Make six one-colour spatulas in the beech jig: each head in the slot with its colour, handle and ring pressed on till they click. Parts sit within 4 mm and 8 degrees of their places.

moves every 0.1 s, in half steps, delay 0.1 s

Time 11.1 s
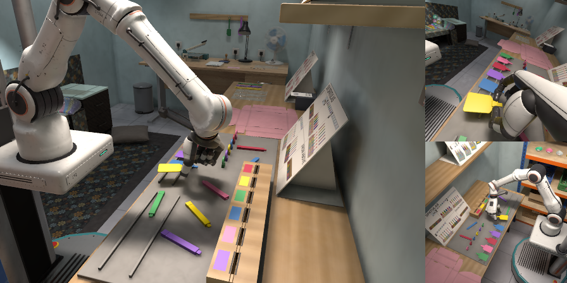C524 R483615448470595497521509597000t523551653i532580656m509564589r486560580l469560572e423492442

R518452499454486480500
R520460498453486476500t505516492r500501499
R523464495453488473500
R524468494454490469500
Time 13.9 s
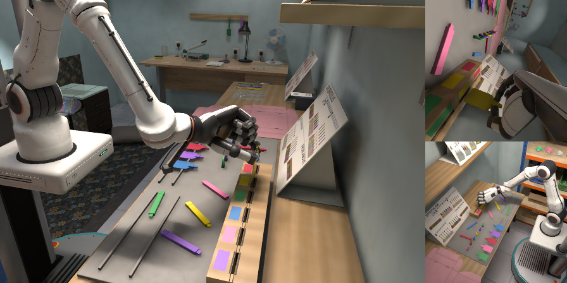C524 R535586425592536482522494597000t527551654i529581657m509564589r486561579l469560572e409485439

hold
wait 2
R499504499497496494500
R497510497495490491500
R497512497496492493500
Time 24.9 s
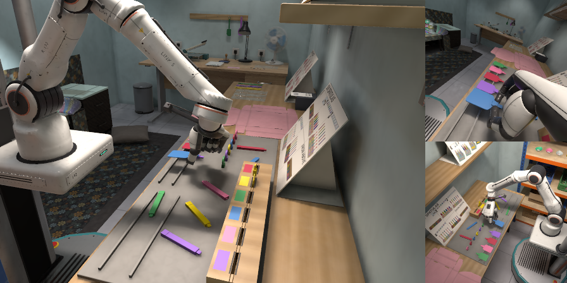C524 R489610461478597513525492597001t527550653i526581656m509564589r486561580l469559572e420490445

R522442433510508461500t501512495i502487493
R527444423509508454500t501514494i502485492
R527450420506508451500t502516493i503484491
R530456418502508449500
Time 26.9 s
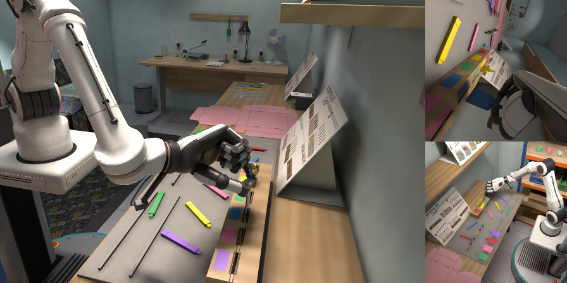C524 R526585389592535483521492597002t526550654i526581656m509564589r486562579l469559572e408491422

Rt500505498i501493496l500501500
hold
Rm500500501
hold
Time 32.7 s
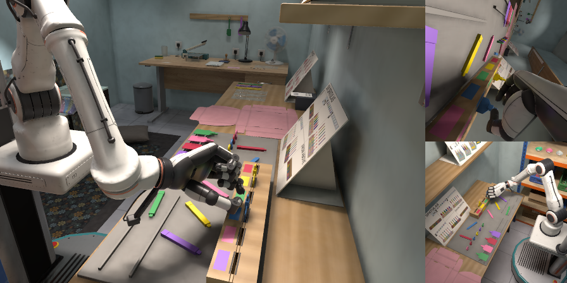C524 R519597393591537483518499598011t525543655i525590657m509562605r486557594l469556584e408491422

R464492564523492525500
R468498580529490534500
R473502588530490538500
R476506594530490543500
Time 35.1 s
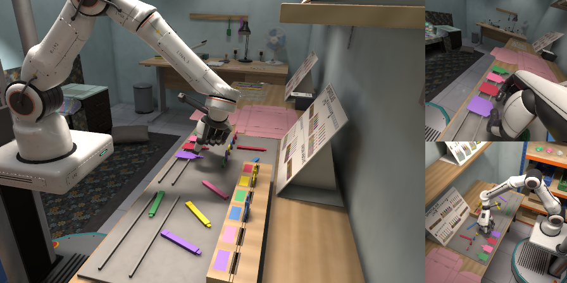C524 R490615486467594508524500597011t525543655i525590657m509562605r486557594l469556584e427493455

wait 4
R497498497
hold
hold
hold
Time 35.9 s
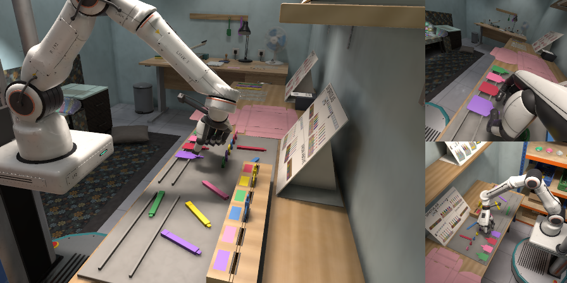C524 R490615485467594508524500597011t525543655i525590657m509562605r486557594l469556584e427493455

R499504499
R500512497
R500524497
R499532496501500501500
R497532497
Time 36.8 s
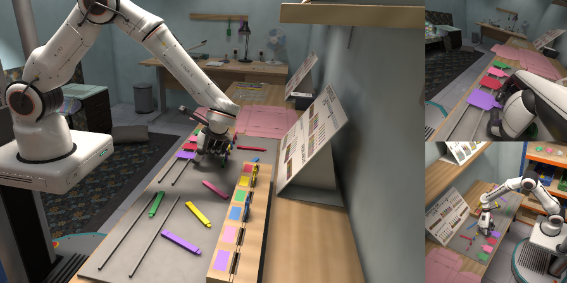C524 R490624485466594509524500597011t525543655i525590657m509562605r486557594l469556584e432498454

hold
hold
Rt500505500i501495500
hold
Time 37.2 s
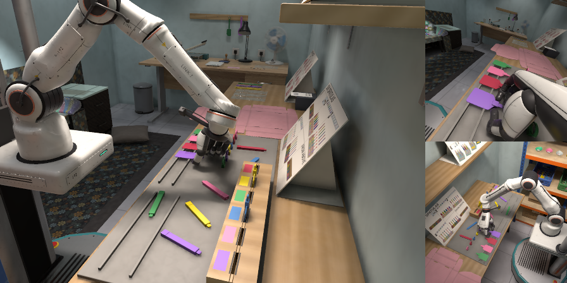C524 R491625485466594509524500597011t525543655i525590657m509562605r486557594l469556584e432498454

Ri501495500
Rt500503500i500495500
Ri500495500
Rt500498500i500499500
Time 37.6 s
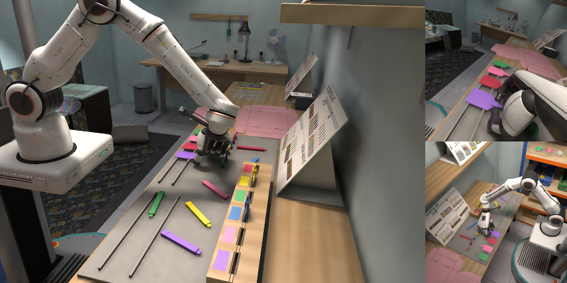C524 R491625485466594508524500597004t525548655i526584657m509562605r486557594l469556584e432498454

Rt500505497i501494496m500500498r500500498l501500499
Rt501513493i502488492m500499495r500500496l501501496
Rt502518491i503483490r500500496
Rm500500495r500500496l501501496
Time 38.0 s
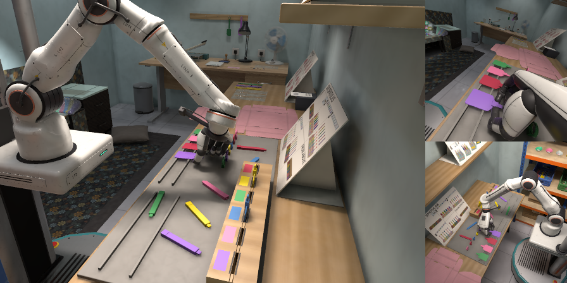C524 R491625485466594508524500597000t524550653i526581655m509561602r486557591l470556582e432498454

Rt502517493i503484492m500500495r500500496l501501497
Ri503484492r500501496l501501497
Rm500500496r500501496l500501497
Rt503517492m500500496r500501496l500501497
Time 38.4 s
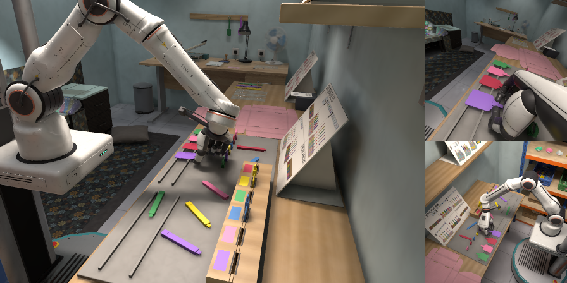C524 R491625485466594508524500597000t524551653i526581656m509561597r486557587l470558578e432498454

hold
Rm500501496r500501496l500501497
hold
R497496500
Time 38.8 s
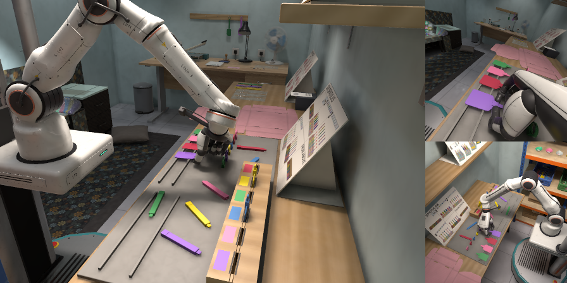C524 R491625485466594508524500597000t524551653i526581656m509562591r486558582l469559574e432498454

R497492500m500502498r499502498l500500499
R499484499
R500474497
R500462492500500497500
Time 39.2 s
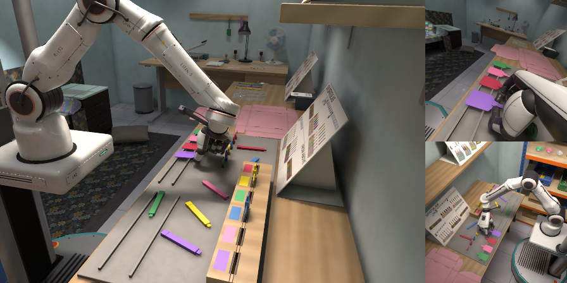C524 R490623485466594508524500597001t524551653i526581656m509564589r486560580l469559573e431497454

R501452483502502496500
R501448466506502492500
R506446448509504486500
R508446427509506481500
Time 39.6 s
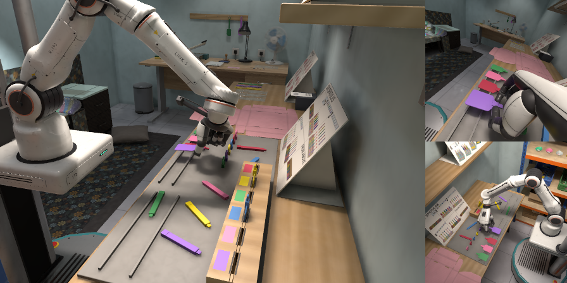C524 R492612480472595511525496597001t524551653i526581656m509564589r486560580l469559573e423491451

R510452414509508475500
R510454406509510472500
R511458400507508469500
R511462397505508468500
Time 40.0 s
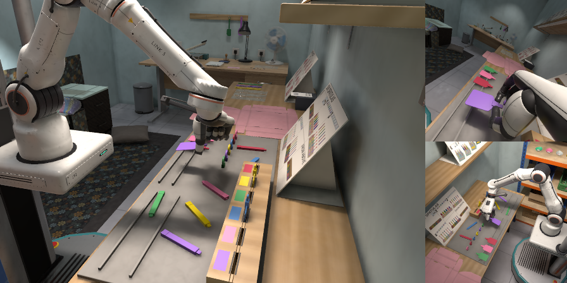C524 R495603464490598519529485595001t524551653i526581656m509564589r486560580l469559573e416487445

R511464397504508466500
R511468400500508465500
R513470400497508465500
R512474399496508466500
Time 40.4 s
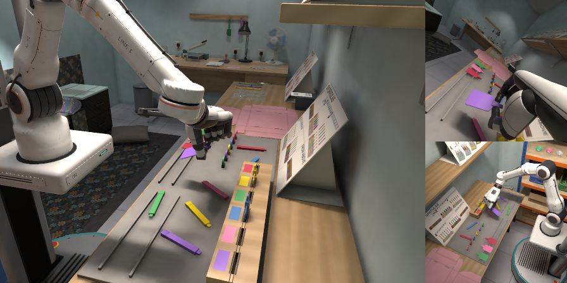C524 R499595441518596522529474592001t524551653i526581656m509564589r486560580l469559573e408485438

R513476397493508466500
R515478399490508466500
R515480399489506464500
R513480400486506464500
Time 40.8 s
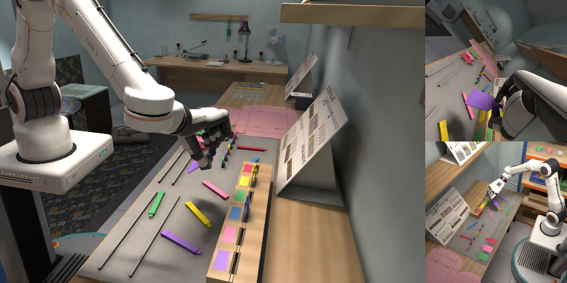C524 R504589418544588516527470591001t524551653i526581656m509564589r486560580l469559573e405485432

R513482400484506465500
R515486401483506467500
R516490400483506467500
R518492402480506467500
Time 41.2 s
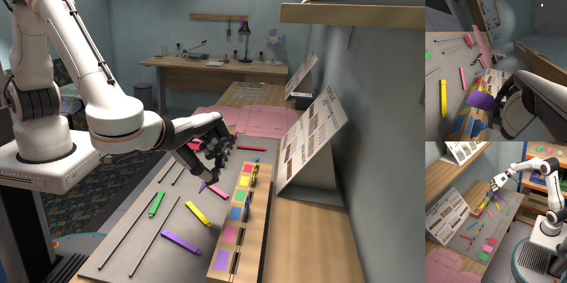C524 R509584392569572504522474594001t524551653i526581656m509564589r486560580l469559573e404489422

R518496399479506465500
R518500402477506467500
R517502404477506469500
R514506418478506474500
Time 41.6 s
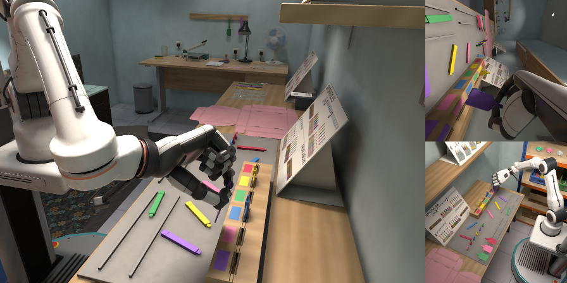C524 R514582369585552492520483597001t524551653i526581656m509564589r486560580l469559573e405497411

R511510432482506478500
R509512454485506484500
R505512470489504488500
R503510486
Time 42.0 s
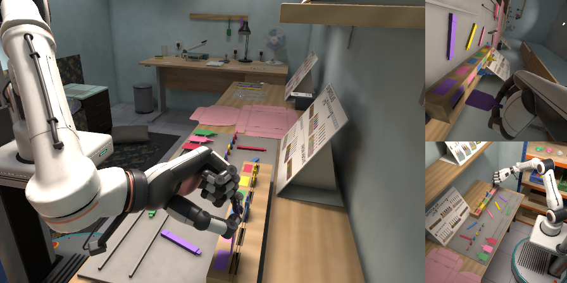C524 R517584356591538485520491598001t524551653i526581656m509564589r486560580l469559573e406502406

R500508497
hold
R497498503499502501500
hold
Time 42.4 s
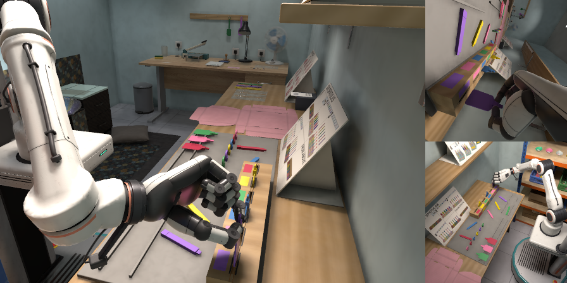C524 R517586353592535483521493598001t524551653i526581656m509564589r486560580l469559573e407504404

hold
R500498503
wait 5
R498496504
hold
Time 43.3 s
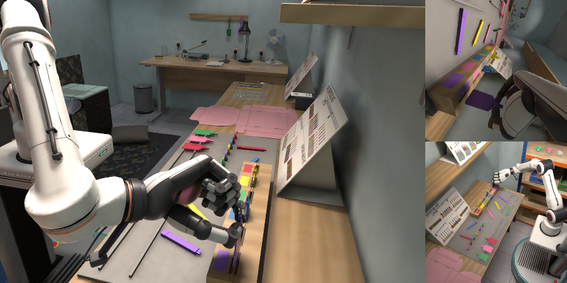C524 R517586353592536482521494597001t524551653i526581656m509564589r486560580l469559573e407503404

hold
R497502503
R496506504499498499500
R494510503
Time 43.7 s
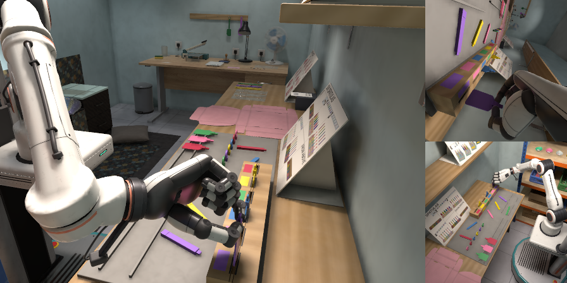C524 R517586354592536482521494597001t524551653i526581656m509564589r486560580l469559573e407503405

R496512501t504516493r500501499
R499512501
R499510501
R499506501
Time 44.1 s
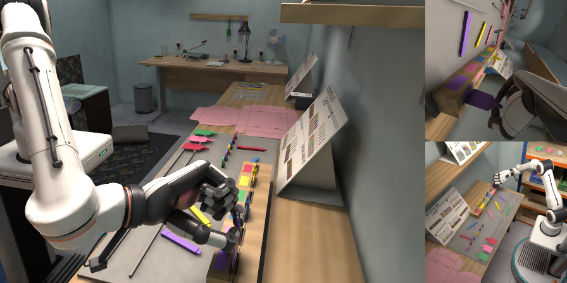C524 R517589354592535483521494598001t525551653i526581656m509564589r486561579l469559572e407505403

R497504503
hold
hold
hold
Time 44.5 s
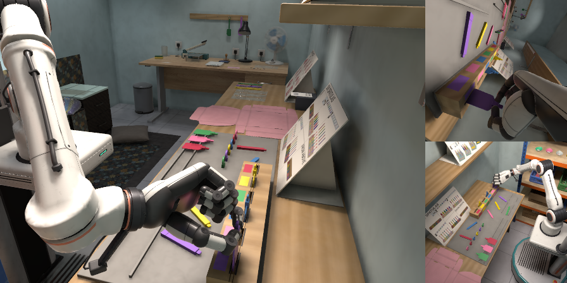C524 R517590354592535483521494598001t525550653i526581656m509564589r486561579l469559572e407505403

R500496503
R500488503
R500482503
R499480501
R497488503
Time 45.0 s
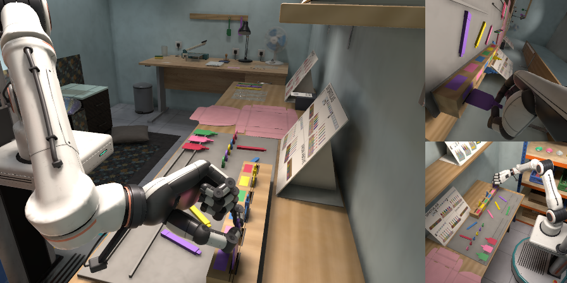C524 R517587354592535483521494598001t525550653i526581656m509564589r486561579l469559572e407504404

R499494501
hold
hold
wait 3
R499502501494500500500
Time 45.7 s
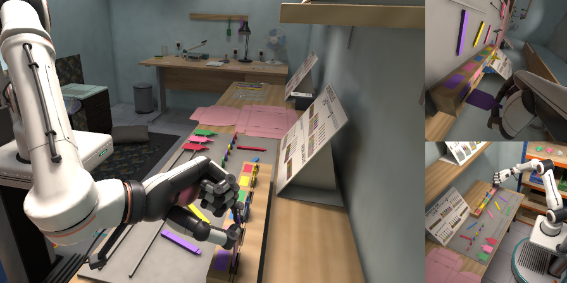C524 R517586354592535483521494598001t525550653i526581656m509564589r486561579l469559572e407503404

R499508501490498501500
R500510503
R499510501
R499508501499500501500
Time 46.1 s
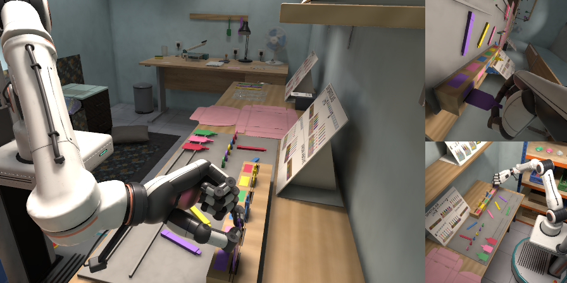C524 R517589354592535482520498598001t525550653i526581656m509564589r486561579l469559572e407504404

R497508503
hold
hold
hold
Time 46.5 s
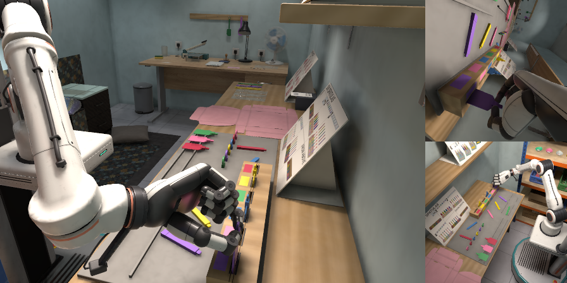C524 R517590354592535482520499598001t525550653i526581656m509564589r486561579l469559572e408504404

R499506501
R499516501
R499528501
R499534501
R499532501
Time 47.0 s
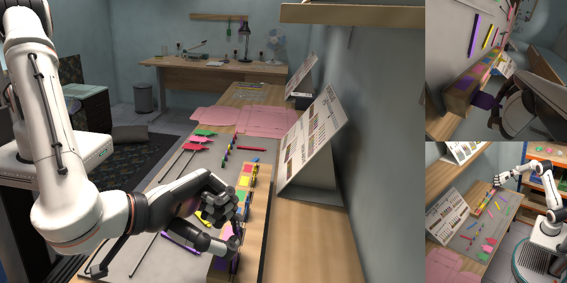C524 R517595353592536482520499598001t525550653i526581656m509564589r486561579l469559572e409507402

R497526503
R497514503
R499506501
Rt501516493i503483491
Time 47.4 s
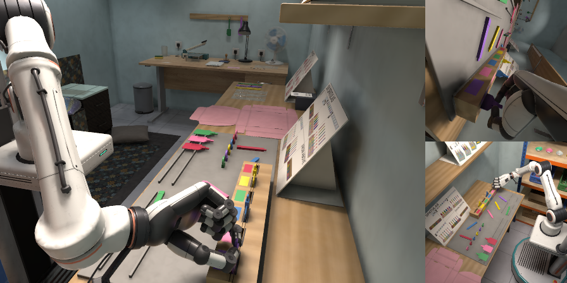C524 R517600354592535482520499598001t525550653i526581656m509564589r486561579l469559572e410509400

hold
hold
Rt501508497i502491496
Rt501500500i500499500
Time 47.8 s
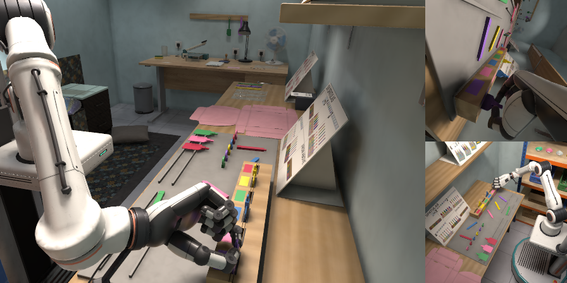C524 R517600353592536482520499598001t525550653i526581656m509564589r486561579l469559572e410509400

Rt500499500i500501500
Rt500499499i500501499
Rt500498499i500502499
Ri500502500
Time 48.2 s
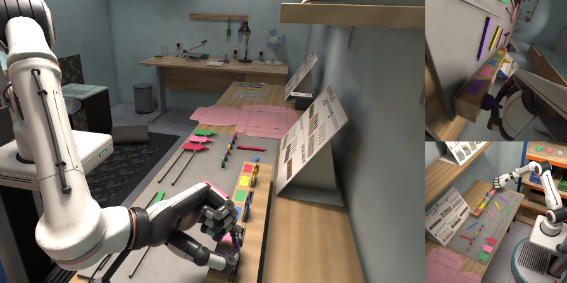C524 R517600353592536482520499598005t525548654i526583656m509564589r486561579l469559572e410509400

Rt500495500i499506500m500498506r500500504l501498503
Rt500496501m500497510r500498505l501497505
Rt500498501m500497511r500497510l501497508
Ri500501501m500500509l500499505
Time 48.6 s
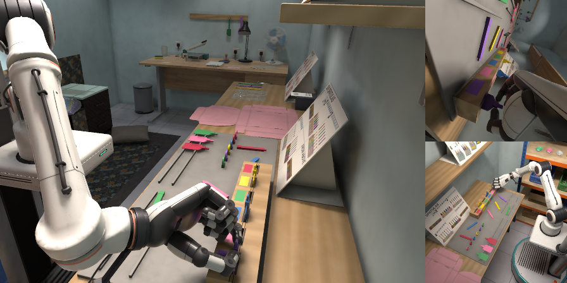C524 R517601353592536482520499598011t525544654i525589656m509561597r486559584l469557576e410509400

Rm500501506r500500505l500500504
Rm500500503r500500503l501500502
Rm500500502r500500503l501499503
Rr500500503l501500502
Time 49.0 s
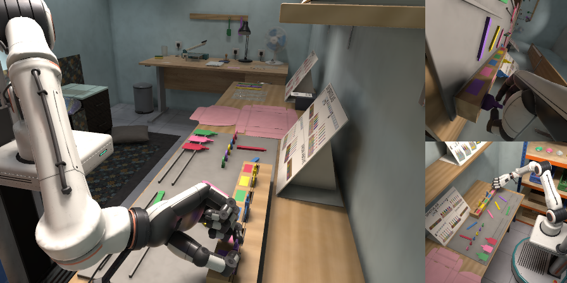C524 R517600353592535482520499598010t525544654i525590657m509561604r486558591l470556582e410509400

Rr500500502l500500502
R497496503
R494496503r500499501
R490492504
R483488505
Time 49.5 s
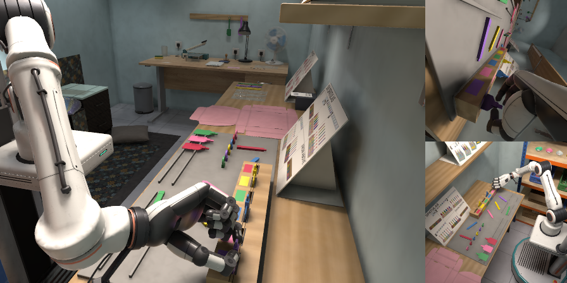C524 R516600354592535482520499598010t525544654i525590657m509561605r486557594l469556584e409508401

R476486512500502500500
R468484522503506500500
R470482536504514502500
R470484553506522503500
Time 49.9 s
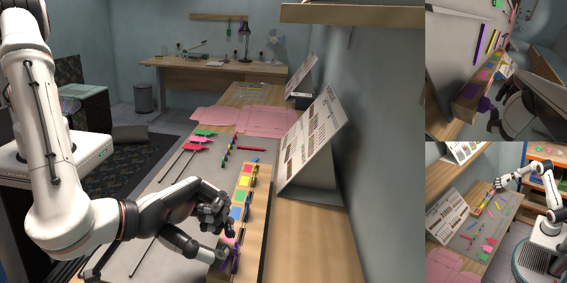C524 R512598356591536480522498598010t525544654i525590657m509561605r486557594l469556584e406504403

R476490574506530503500
R483496590503534506500
R488502604497536511500
R489506609491532517500
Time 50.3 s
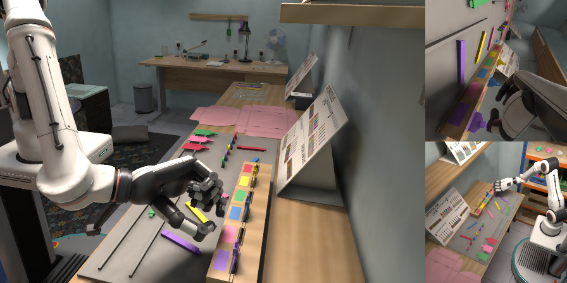C524 R507596372582540459546496588010t525544654i525590657m509561605r486557594l469556584e400486424

R490508613488526519500
R490508613485520522500
R491508610485516525500
R493506607488510525500
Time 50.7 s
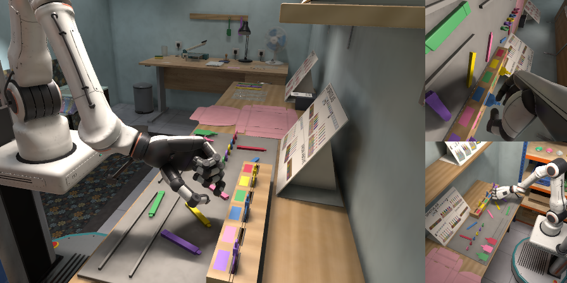C524 R504599395565545439563513577010t525544654i525590657m509561605r486557594l469556584e392477446

R492506609492504527500
R492506606496502528500
R494506604499500528500
R494506604503498530500
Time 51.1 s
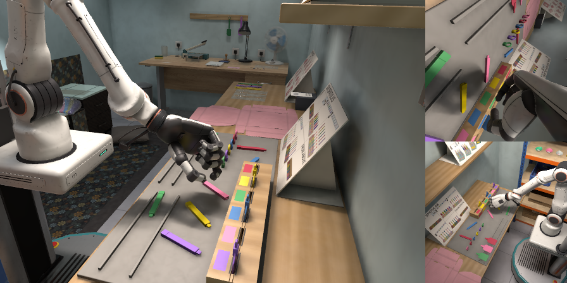C524 R502600415553552433562529572010t525544654i525590657m509561605r486557594l469556584e386475455

R495506603507496531500
R496506605509498533500
R498508606509500533500
R499512613510500534500
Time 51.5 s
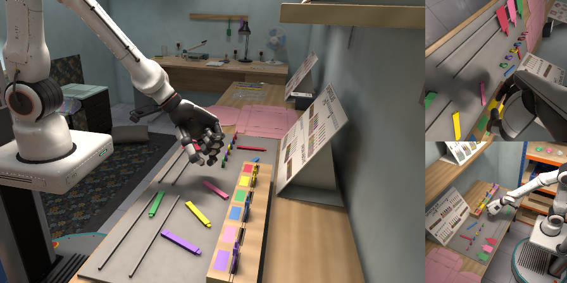C524 R500602437540565435553541574010t525544654i525590657m509561605r486557594l469556584e384475459

R499510608513500537500
R498506600520502539500
R499504596530502541500
R501504592537502539500
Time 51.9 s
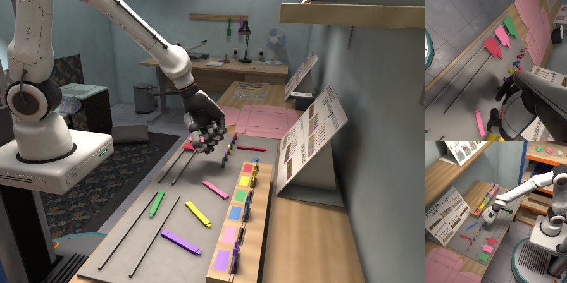C524 R498605462520578441541548578010t525544654i525590657m509561605r486557594l469556584e393477462

R503506585541502538500
R503506579544502535500
R505508572547502536500
R503510565547502533500
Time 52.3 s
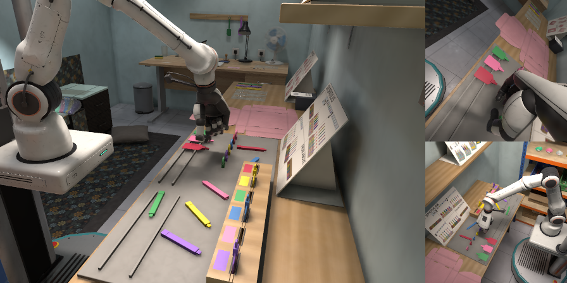C524 R496607486492595469527532591010t525544654i525590657m509561605r486557594l469556584e411484464

R502516555546504528500
R503520547542504524500
R503524533533504518500
R501524518522504512500
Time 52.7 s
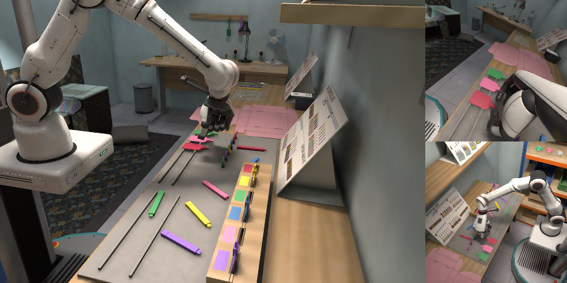C524 R495610501472596500523507597010t525544654i525590657m509561605r486557594l469556584e425492463

R500520506512504508500
R500516497
R500510494
hold
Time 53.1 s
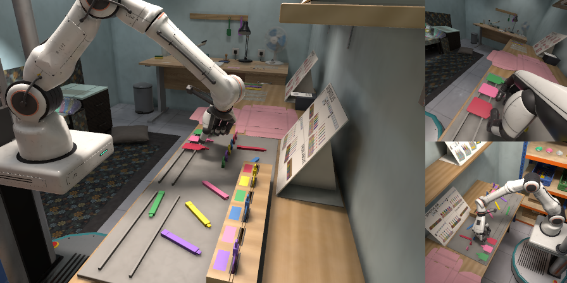C524 R495614504467594508524500597010t525544654i525590657m509561605r486557594l469556584e429495462

hold
hold
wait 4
R499500496
hold
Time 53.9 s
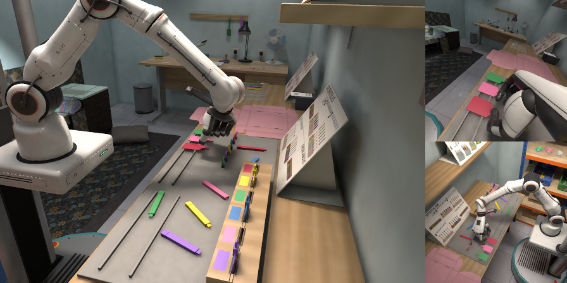C524 R495615504468594508525500597010t525544654i525590657m509561605r486557594l469556584e429495462

hold
hold
R497504497
R499512496
R499524496
